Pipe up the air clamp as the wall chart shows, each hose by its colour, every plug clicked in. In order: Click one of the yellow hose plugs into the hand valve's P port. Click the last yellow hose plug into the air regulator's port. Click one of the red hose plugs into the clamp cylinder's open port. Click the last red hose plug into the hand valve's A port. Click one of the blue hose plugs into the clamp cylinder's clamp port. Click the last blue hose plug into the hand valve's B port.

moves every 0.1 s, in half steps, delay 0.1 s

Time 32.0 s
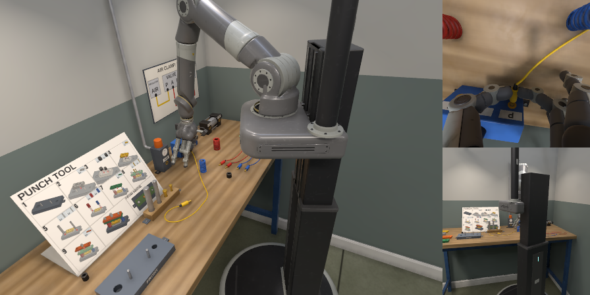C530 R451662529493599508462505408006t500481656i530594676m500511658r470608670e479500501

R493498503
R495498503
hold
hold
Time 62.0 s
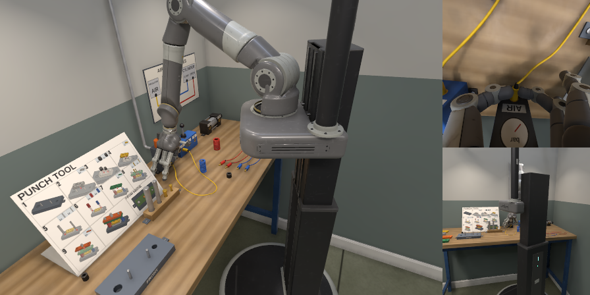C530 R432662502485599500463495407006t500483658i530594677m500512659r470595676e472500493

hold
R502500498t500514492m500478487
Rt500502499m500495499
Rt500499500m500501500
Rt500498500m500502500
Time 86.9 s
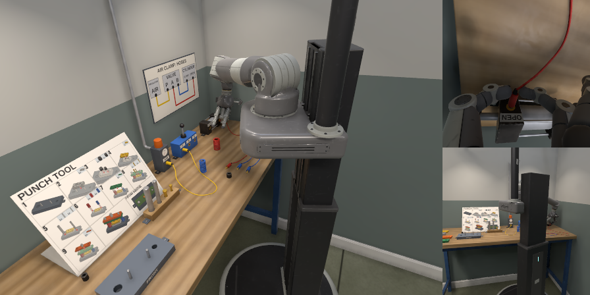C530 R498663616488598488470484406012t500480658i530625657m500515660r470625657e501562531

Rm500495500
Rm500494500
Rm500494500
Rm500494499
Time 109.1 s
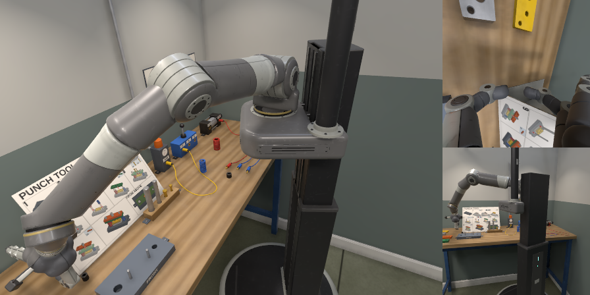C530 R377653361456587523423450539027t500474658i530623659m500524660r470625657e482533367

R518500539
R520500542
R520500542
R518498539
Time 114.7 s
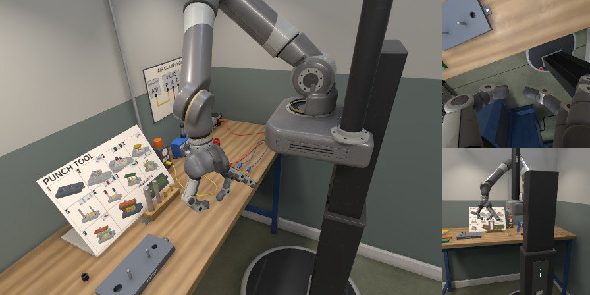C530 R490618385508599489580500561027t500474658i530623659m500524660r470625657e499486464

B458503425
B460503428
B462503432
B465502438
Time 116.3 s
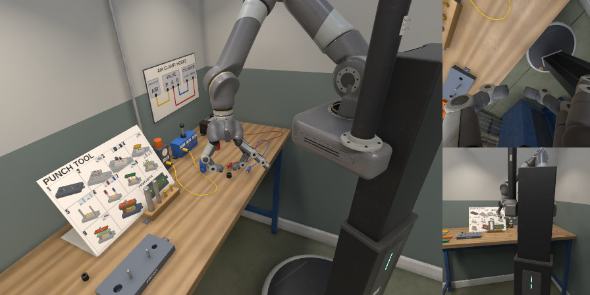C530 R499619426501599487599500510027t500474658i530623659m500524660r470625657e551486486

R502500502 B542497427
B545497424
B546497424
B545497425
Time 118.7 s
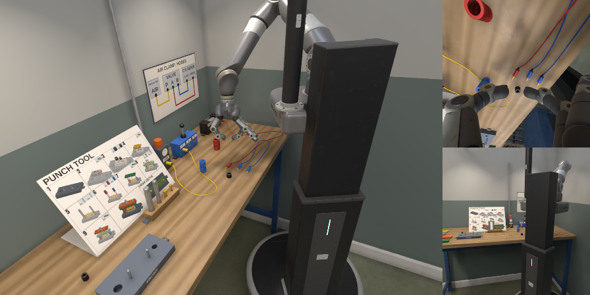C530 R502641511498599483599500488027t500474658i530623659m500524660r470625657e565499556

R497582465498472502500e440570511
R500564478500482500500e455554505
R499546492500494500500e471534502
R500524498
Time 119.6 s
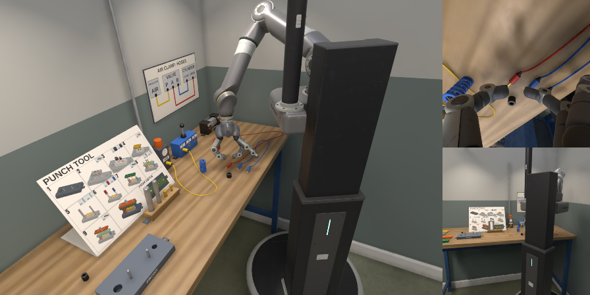C530 R502659504501598481600500506027t500474658i530623659m500524660r470625657e550516559

R500532498
R498538498
R500536500
R502528500
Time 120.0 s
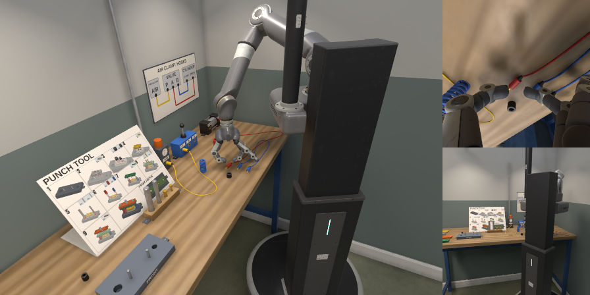C530 R502665504501598481600500506027t500474658i530623659m500524660r470625657e547520559

R500518500
R500514500
R500514500
Ri500502498m500500501
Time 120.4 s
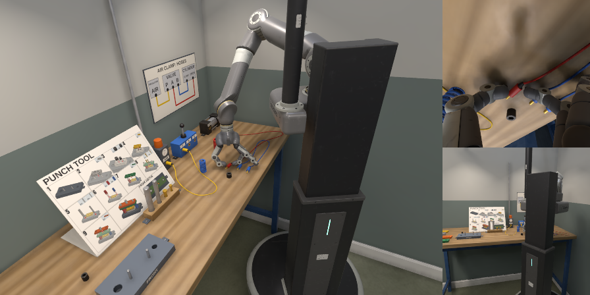C530 R502670504501598481600500506026t500474658i530623658m500523659r470625657e545524559

Ri500502498
hold
hold
R502508500t500504501i500500499m500496501
hold
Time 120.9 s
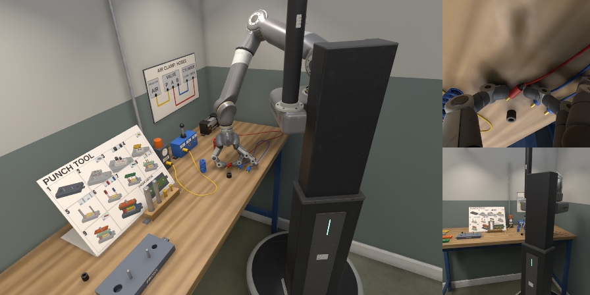C530 R502670504502598481600499506026t500475657i530624657m500523660r470625657e544524558

Rm500496501
Rt500503501m500496501
Rm500495501
Rt500503500
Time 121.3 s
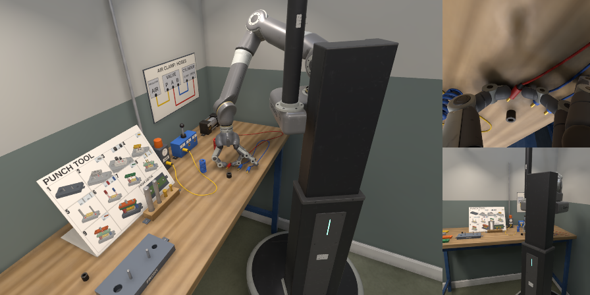C530 R502670504503598482600499506018t500478657i530623658m500519660r470625657e544524558

Rt500501499i500501499m500495498r500499501
Rt500509495i500498502m500483490r500494505
R500508500t500516490i500494505m500473481r500493506
Rt500518489i500490508m500473480r500492506
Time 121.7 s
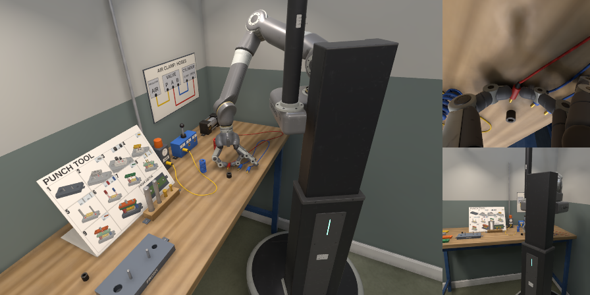C530 R502671504503598482600498506010t500480656i530624658m500514658r470623658e544524558

Rt500521489i500489509m500473482r500492506
Ri500488510r500492506
Ri500488510m500472482r500492505
Rt500519488m500471481r500492505
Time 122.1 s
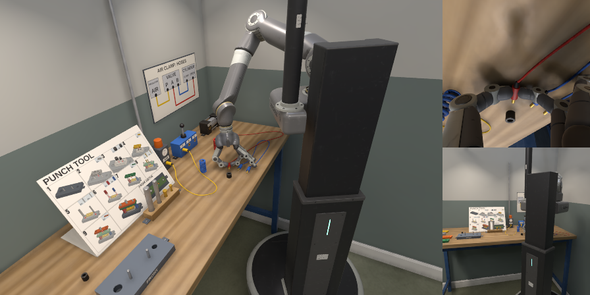C530 R502671504504598482600497506007t500483656i530621660m500512657r470613666e543524558

Rt500515491i500495504m500477486r500495503
R498506500t500505497i500498502m500491496r500501500
Rt500499500i500501500m500501500r500503498
Rt500498500m500502500r500504498
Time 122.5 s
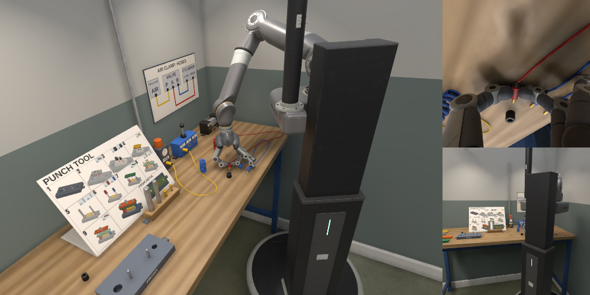C530 R502671504504598482600497506007t500483656i530621660m500513658r470608669e543524558

Rt500496500m500502500r500503498
Rt500495500m500503500
Rt500489502i500501500m500510501r500506495
Rt500489503i500502498m500512502r500509493
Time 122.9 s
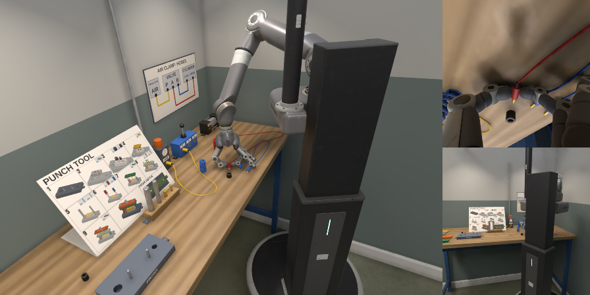C530 R502671504503598482600498506013t500480656i530623658m500516658r470612667e543525558

Rt500489503m500508501r500510492
R500504502t500490503m500505502r500507494
Rm500504502r500505496
R500504502t500493503i500499501m500504502
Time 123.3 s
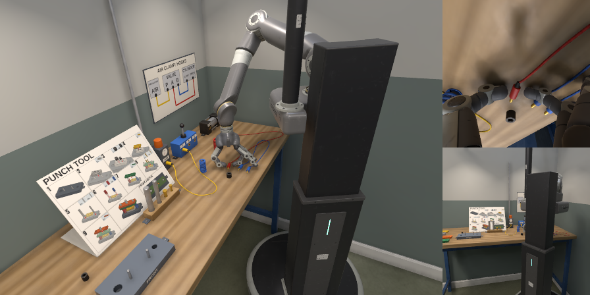C530 R502671504502598481600499506029t500472656i530626656m500524659r470622659e544524558

R501504504t500495504
R501502506m500504503
R501506506t500502502m500500501
R501510506t500506499i500495504m500494498r500497502
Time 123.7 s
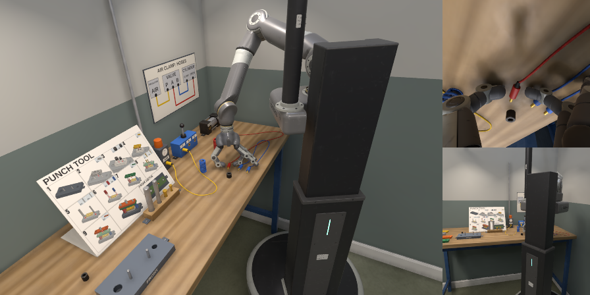C530 R502670504501598481600500506035t500468657i530626656m500526660r470625657e544524559

R501512506t500509498i500493506m500489496r500494505
Rt500510497m500486495r500493506
Rm500491497r500492506
Rt500496503i500499501m500509504r500505496
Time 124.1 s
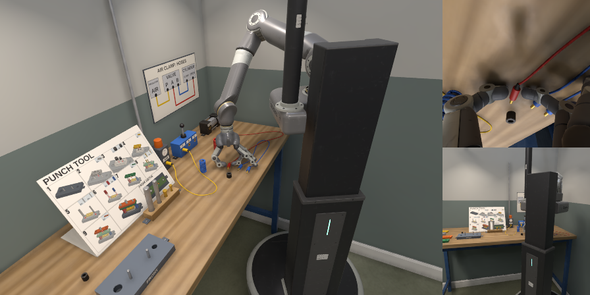C530 R502671505502598481600499505018t500475655i530626656m500517656r470620661e544524559

Rt500493504m500513505
Rt500492505
Rt500502503m500498502
Rt500504502m500497502
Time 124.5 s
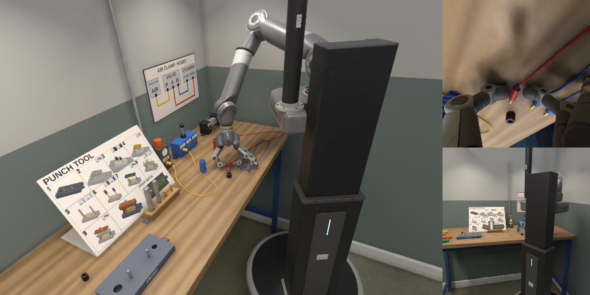C530 R502671505502598482600499505023t500476656i530626656m500522658r470624658e544524559

R500510502t500505502
Rm500497502
Rm500497502
Rt500502502m500497502
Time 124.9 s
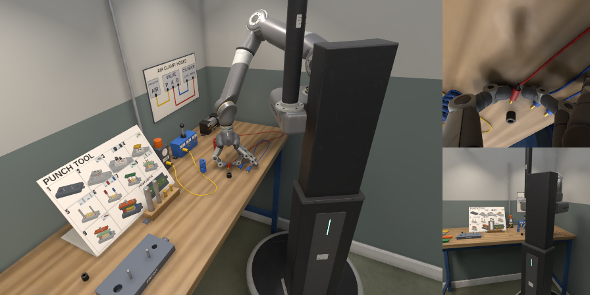C530 R502671505501598482600500505016t500480656i530626655m500519659r470624657e544524559

Rm500497501
Rt500499500m500499500
Rt500507496i500494505m500486493r500498502
Rt500514492i500493506m500475485r500494505
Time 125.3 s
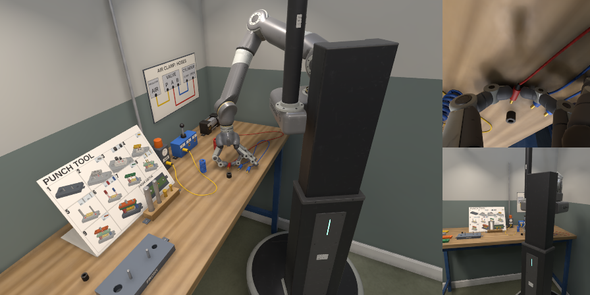C530 R502671505501598482600500505013t500481656i530626655m500517659r470624657e544524559

Rt500518489m500471480r500491508
Rt500518490m500474482r500492507
Rt500520489m500472482r500492506
Rr500492505
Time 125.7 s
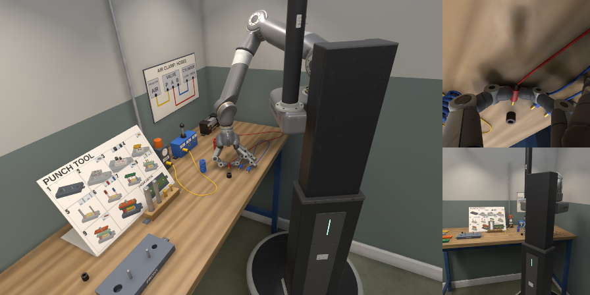C530 R502671505502598482600499505007t500482655i530626655m500512657r470617664e544525559

Rr500494504
Rt500520489i500493506m500471480
Ri500493506r500497502
hold
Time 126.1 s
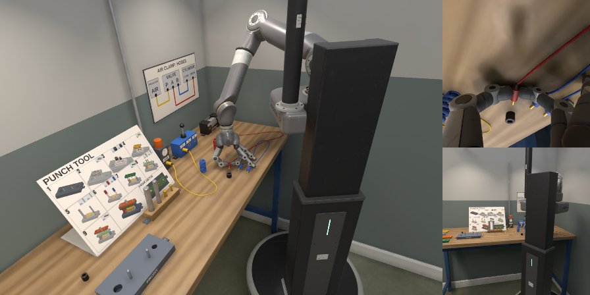C530 R502671505503598481600498506007t500483655i530625657m500513657r470611668e544525559

hold
R500494502t500520489i500493506m500470480
R500474502e523482508
R495450505499506504500t500521488i500492506m500469479
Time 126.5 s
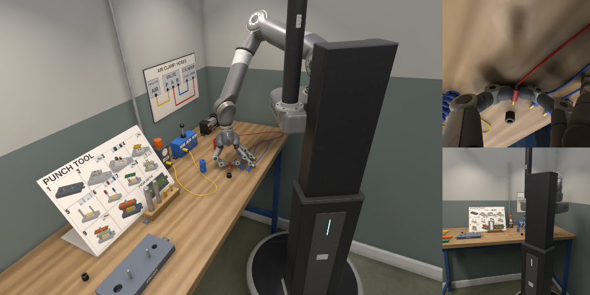C530 R502670505503598481600498506007t500483656i530622659m500513658r470608670e545524559

R493438509498518498500t500518490i500492506m500472482r500501499
R479444519495538491500t500515492i500492506m500477486r500501499
R465458529492556485500i500492505r500503498
R460468536491564482500t500517490i500492505m500474483
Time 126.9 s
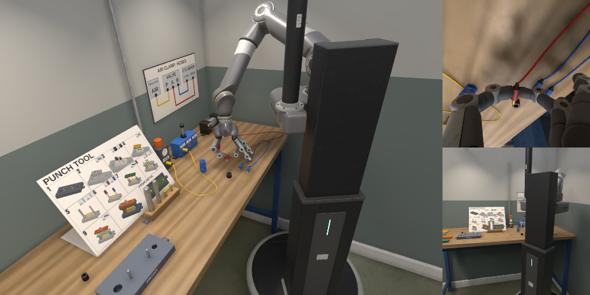C530 R500658507502598480599496490007t500484657i530613667m500513659r470602674e551517560

R460472536491566482500t500519488i500492505m500471480r500506496
R460478536488566484500t500521486i500492505m500468476
R458484538488566486500i500492504m500468477
R457492542486566488500e525532520
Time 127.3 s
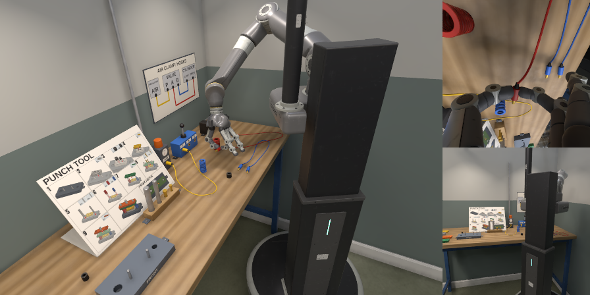C530 R491652515503596471581481444006t500484657i530603673m500513659r470602674e556518562

R455496541483568489500i500496502r500506496
R455500543483568491500i500496501
R455504543483566493500
R457508540482562497500
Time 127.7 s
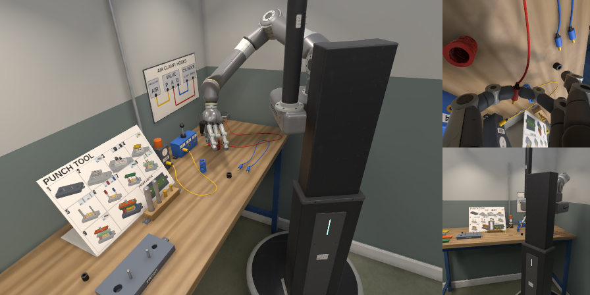C530 R480651524494592461540466415006t500484657i530596676m500513659r470603674e560525566

R462510536484558499500
R464512535484558501500
R462516532483556503500
R464520533485550504500
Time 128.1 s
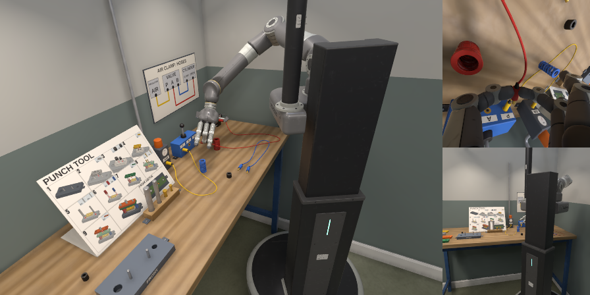C530 R471653532476586455497453412006t500484657i530594676m500513659r470603673e565533570

R467526529489542502500
R472534522495524503500
R478536511
R487524504500500502500t500519488i500500501m500470479
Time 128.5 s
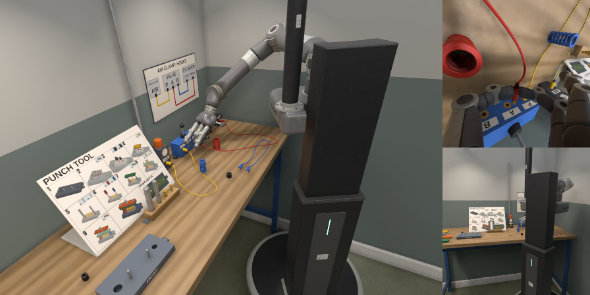C530 R463658539461582458471446421006t500484657i530594676m500513659r470603673e567540571

Rt500517489i500499501m500473481r500504497
Rt500514492i500495502m500477486r500502499
R502498500502500500500t500511494i500494502m500482490
R500500500t500509495i500497501m500484492
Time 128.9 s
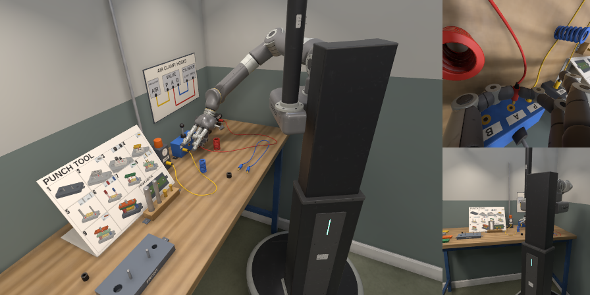C530 R461661539461582458472445421006t500484657i530593677m500513659r470602674e566544571

Ri500502500m500484491r500503498
hold
Ri500503499r500503498
R500500502
R493500507496500501500
